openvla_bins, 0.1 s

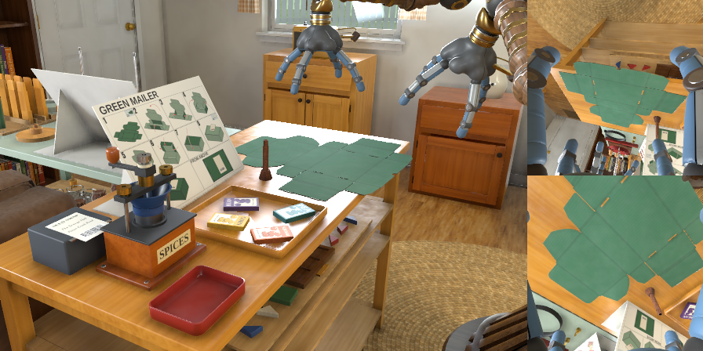R 163 -267 1508, 0 93 37, -56 31 -77, 195, tips 0 -136 159, 138 0 162, 0 138 162, -138 0 162. L 453 -188 1275, -24 67 70, 21 74 -64, 195, tips 0 110 179, 110 0 179, 0 -110 179, -110 0 179. Base. Camera 537, 0 -93 -37

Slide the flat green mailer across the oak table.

128 137 132 128 128 128 255 128 128 128 128 128 128 128 128 128 128 128 128 128 137 132 128 128 128 255 128 128 128 128 128 128 128 128 128 128 128 128 128 128 128
